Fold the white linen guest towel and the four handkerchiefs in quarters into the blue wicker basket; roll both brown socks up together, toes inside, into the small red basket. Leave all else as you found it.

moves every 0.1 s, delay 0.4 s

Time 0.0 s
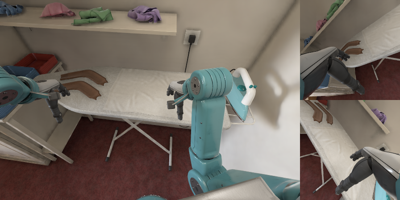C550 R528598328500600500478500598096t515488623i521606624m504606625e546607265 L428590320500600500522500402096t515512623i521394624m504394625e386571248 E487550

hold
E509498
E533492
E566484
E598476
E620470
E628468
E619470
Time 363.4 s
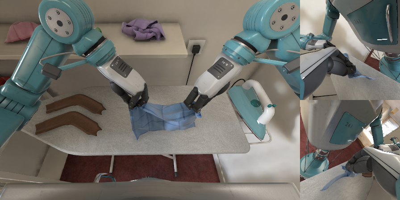C555 R539575298500600500413500450000t515553622i521560624m503561625e609565284 L492574299500600500406500535000t512457624i521454624m505448625e418570293 E500554

hold
hold
hold
hold
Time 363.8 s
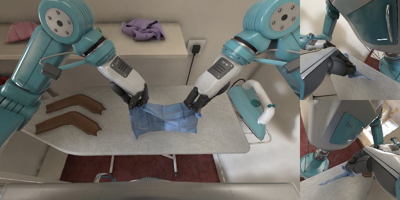C555 R539575298500600500413500450000t515553622i521560624m503561625e609565284 L492574299500600500406500535000t512457624i521454624m505448625e418570293 E500554

hold
hold
hold
hold
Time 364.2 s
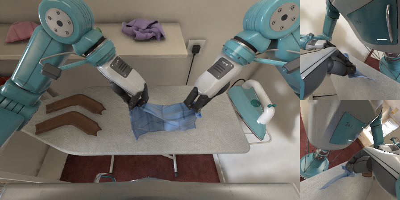C555 R539575298500600500413500450000t515553622i521560624m503561625e609565284 L492574299500600500406500535000t512457624i521454624m505448625e418570293 E500554

R500500493500501500500 L500500493500501500500
R500500485500502500500 L499501484500502500500
R501501477500503500500 L499502475500503500500
R501503471500504500500 L499504471500504500500
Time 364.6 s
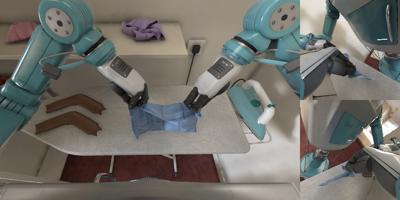C555 R539575298500600500413500450000t515553622i521560624m503561625e609565284 L492574299500600500406500535000t512457624i521454624m505448625e418570293 E500554

R501506469500505501500 L499507470500504500500
R501510472500505501500 L499511472500504500500
R500517478500504500500 L500518478
R500524484499504500500 L500526484499500500500
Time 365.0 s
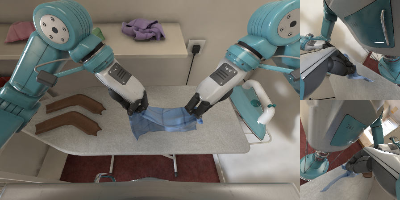C555 R539575292500600500412500453000t515553622i521560624m503561625e612565282 L492575293500600500407500537000t512457624i521454624m505448625e417571292 E500554

R500532489499504500500 L500533489499498500500
R500537494500504500500 L500536494500496500500
R500532503501505500500 L500531503501495500500
R500524513502506500500 L500524512502494499500
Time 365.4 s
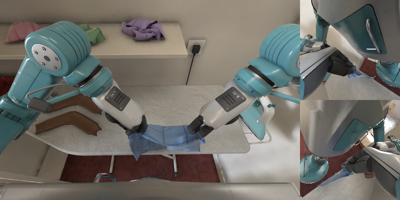C555 R539580281500600501409500459000t515553622i521560624m503561625e617567274 L491580281500600501409500542000t512457624i521454624m505447625e415575288 E500554

R500519525502507500500 L500519525502492499500
R500517534502508500500 L500517534502492500500
R500515539503508501500 L500516539502492500500
R501515540503508501500 L500515540503492500500
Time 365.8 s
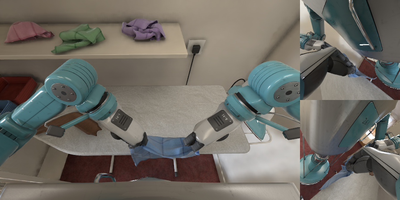C555 R539593278500600500407500464000t515554622i521560624m503561625e621572264 L491593278500600500408500538000t512457624i521454624m505447625e411583280 E500554

R501515537503509500500 L501515537503492499500e504504499
R500515534504509500500 L501515534504491499500
R500515533504510501500 L500515533504489499500
R500515532504511501500 L500514532504489499500
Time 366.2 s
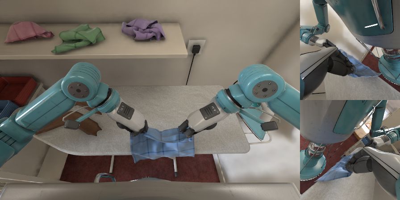C555 R539602292500600503403501476000t515554622i521560624m503561625e619575264 L491602292500600503403499526000t512457624i521454624m505448625e409584277 E500554

R501514532504511501500 L501514532504490499500
R500514533504510501500 L501514533504490499500
R500514533505510501500 L500514533504490499500
R500513533505510501500 L500513532505490498500
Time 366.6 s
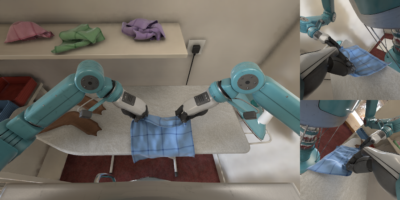C555 R539609308500600508401500490000t515554622i521560624m503561625e616578266 L491609308500600508401499512000t512456624i521454624m505448625e410585277 E500554

R501511530505509501500 L500512529505491498500
R501509525504507501500 L500510526505493499500
R500507519503505501500 L501507520504494499500
R500505514503504501500 L501504513502496499500
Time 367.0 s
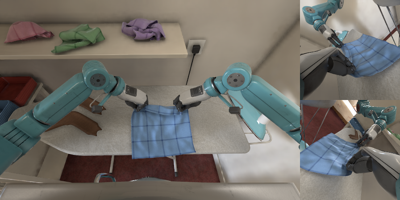C555 R539614320500599512400499504000t515554622i521560624m503561625e612580268 L492614321500599512400500499000t512456624i521454624m505448625e413586277 E500554

R500503507 L500502506501498500500
L500500502
hold
hold
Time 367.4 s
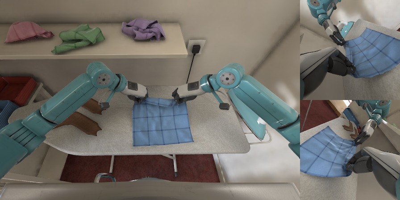C555 R540619333500598518401497516000t515554622i521560624m503561625e609583270 L492619334500598519401503486000t512456624i521454624m505448625e416587278 E500554

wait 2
R500500497499498500500 L500500497500501500500
R501499494499495499500 L500500492499503500500
R502499491498493498500 L500500487498506501500
R502500487497490498500 L501500484498507501500
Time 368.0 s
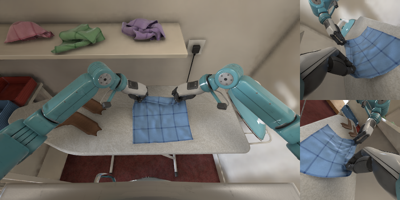C555 R540620335500598520402496518000t515554622i521560624m503561625e608583270 L492620336500598520401503484000t512456624i521454624m505448625e416587278 E500554

R502501484497488498500 L501501481497509501500
R503501483496486498500 L501502478496510501500
R503502482496485498500 L501502477496510502500
R503503482496485498500 L501503478496511502500
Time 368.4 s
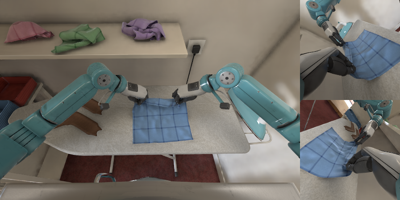C555 R540620332500598518401498510000t515554622i521560624m503561625e609582270 L492620332500598518400502490000t512456624i521454624m505448625e415587278 E500554

R503505483496485498500 L501505478496511501500
R503508484496485499500 L501508478496511501500
R502511483496485499500 L501511479496512501500
R502512483496485499500 L501512480496512501500
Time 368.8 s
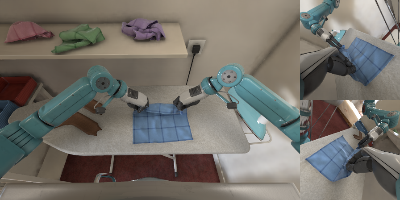C555 R541620325500599513400501492000t515554622i521560624m503561625e610581270 L492621323501599514400500503000t512456624i521454624m505448625e414587277 E500554

R502513485496484499500 L501513480496511501500
R502513486496484499500 L501513481496511501500
R502514486497485499500 L501515482496511500500
R502516486497485499500 L501516484497511500500
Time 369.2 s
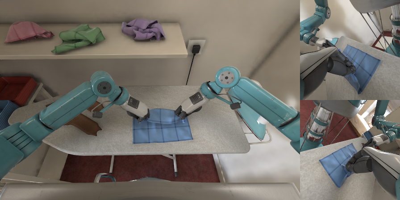C555 R543624317499600507406502466000t515554622i521560624m503561625e610581271 L493625312501600508403499522000t512456624i521454624m505447625e414588276 E500554

R502516489498487499500 L501516486498509500500
R501514492499491500500 L501514489498507500500
R501512494499494500500 L500511493499505501500
R501509496500496500500 L500508495500503501500
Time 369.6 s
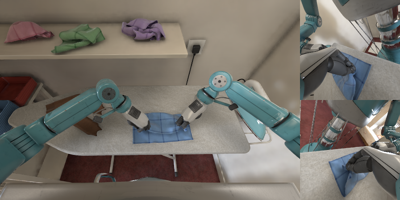C555 R543629311499600503415501447000t515554622i521560624m503561625e608582272 L493630305501600502407500536000t512456624i521454624m505447625e415589275 E500554

L500505498
hold
R500500500
hold
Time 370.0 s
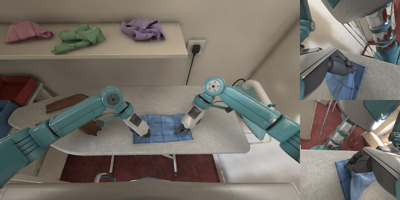C555 R544636307500600500424500435000t515554622i521560624m503561625e605583272 L493636300500600500412500547000t512455624i521454624m505447625e416591274 E500554

hold
R501500498 L499499499
R502501496 L499499498
R503501495 L499500498
R503500495 L499500498
hold
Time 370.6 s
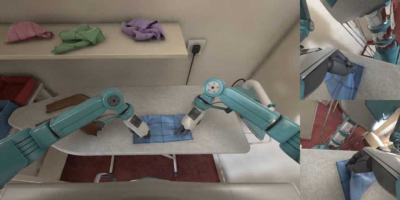C555 R544637306500600501425500434000t515554622i521560624m503561625e605584272 L493637299500600500412500547000t512455624i521454624m505447625e416591273 E500554

hold
R500501500
hold
hold
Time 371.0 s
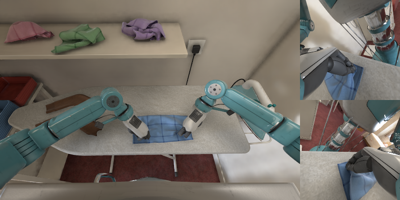C555 R545637304500600501425500434000t515554622i521560624m503561625e607584270 L493637298500600500412500547000t512455624i521454624m505447625e415591273 E500554

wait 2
R500498500t503516491i499487495m501493497 L500500499t506475488i498513493m500508495
R500497499t502498499i500496498m501499499 L500500499500501499500t504493496i500499499m500498498
Rt501483502i500505500m501506500 Lt503514501i501483502m500488500
Rt500474503i500508501m501508501 L500500500500500500500t503519501i500482502m500487500
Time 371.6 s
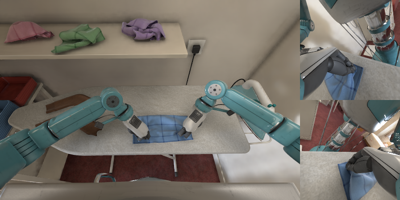C555 R545637304500600501425500434000t515554622i521560624m503561625e607584270 L493637298500600500412500547000t512455624i521454624m505447625e415591273 E500554

Rt500473502m501508501 Lt503521501i500486501m500487501
Rt500483501 Lt501511500i499491499m500493500
Rt500493500m500501500 Lt500504500
Rt500499500
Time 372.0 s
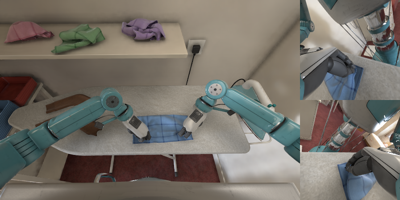C555 R545636304500600501425500434000t515549622i521560624m504561624e607583270 L493637298501600500412501548000t513456623i522449625m504443624e415591273 E500554

Li500498500
Lm500501500
hold
hold
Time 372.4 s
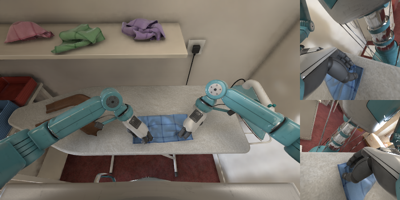C555 R545636304500600500425500434029t515525624i521568625m504569625e607583270 L493637298501600500412501548028t516475624i521433625m504431625e415591273 E500554

R501496500 L499495500
R502492501 L499491500
R502487501 L499486501
R502484500 L498483501500499500500
R501483500499503500500 L497483502500496500500
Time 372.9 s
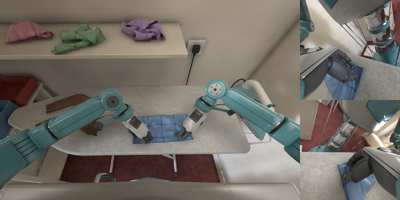C555 R545636304500600500425500434028t515525624i521568625m504569625e607583270 L493637298501600500412501548028t515475625i521432625m504432625e415591273 E500554

R500484499499508500500 L497484503500493500500
R500485498500511500500 L496484506500491501500
R500486497500513500500 L496485509499490500500
R500488497500513500500 L496488513499490500500
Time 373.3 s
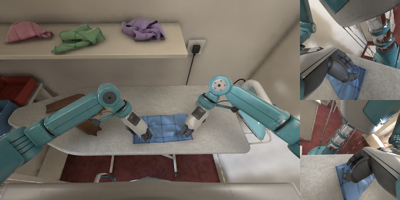C555 R546631304500600501425500434028t515525624i521568625m504569625e609582271 L492631298501600500412500547028t515475625i521432625m504432625e414590274 E500554

R500490496499513500500 L495490516500490500500
R499492495499512500500 L495492516500490500500
R499494496500510500500 L496494515500491500500
R499497496500507500500 L497497512500494500500
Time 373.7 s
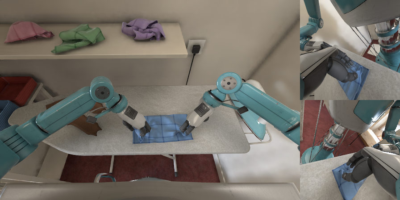C555 R546624303500600500414500448028t515525624i521568625m504569625e612580268 L491624302500600500406501534028t515475625i521432625m504432625e411588274 E500554

R500499497500505500500 L498499509501496500500
L499500505
L499500502
hold
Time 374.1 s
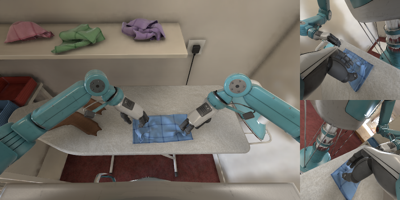C555 R546621302500600500407500462028t515525624i521568625m504569625e616579265 L489621308500600500402500522028t515475625i521432625m504432625e410586275 E500554

hold
R500502502500501500500 L500502497
R501504504 L500504493
R502506505500502500500 L500507489
R502509507500502500500 L500509487
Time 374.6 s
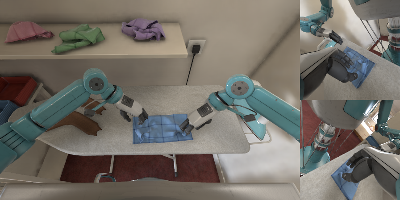C555 R546620301500600500406500466028t515525624i521568625m504569625e617578263 L488620310500600500402500519028t515475625i521432625m504432625e410586275 E500554

R502511508500503500500 L500511486
R502513508500503500500 L500514486499500500500
R502515507500503500500 L500515488
R502515506500503500500 L500516490
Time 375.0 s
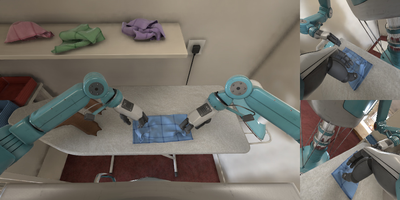C555 R546623303500600500405500468028t515525624i521568625m504569625e617579263 L488623307500600500402500519028t515475625i521432625m504432625e409587274 E500554

R501516503500503500500 L500516494
R500516501 L500516497
R500516501501501500500 L500516499
R500514501 L500515500
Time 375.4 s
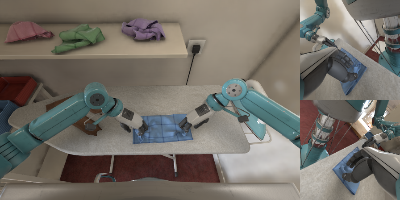C555 R547629306500600499404500473028t515525624i521568625m504569625e616581263 L488629301500600500402500519028t515475625i521432625m504432625e408589269 E500554

R500511499 L500511500
R500508499 L500508500
R500505500 L500505500
hold
